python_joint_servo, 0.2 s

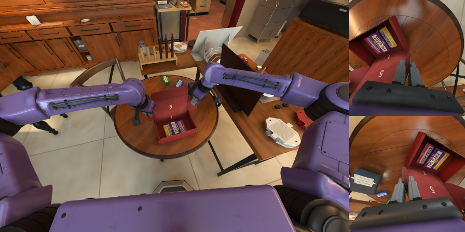R joints 109 45 68 101 -58 -75 25, 548 -144 180, 18 21 -96, -75 66 0, 14. L joints 109 42 72 116 -69 -83 79, 483 99 180, 26 -9 -96, 33 94 0, 14. Torso joints 719. Base. Head -4 55. Camera 122 -5 659, 57 -4 -82, -7 -100 0
right.servo_j([1.906, 0.783, 1.193, 1.761, -1.012, -1.317, 0.436])
right.gripper.move(0.014)
left.servo_j([1.903, 0.739, 1.257, 2.033, -1.207, -1.447, 1.382])
left.gripper.move(0.014)
torso.move(0.719)
base.move(0.000, 0.000, 0.000)
head.move(-0.069, 0.959)

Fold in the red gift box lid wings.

right.servo_j([1.913, 0.789, 1.194, 1.766, -1.006, -1.322, 0.437])
left.servo_j([1.910, 0.740, 1.259, 2.035, -1.197, -1.452, 1.384])
head.move(-0.071, 0.958)
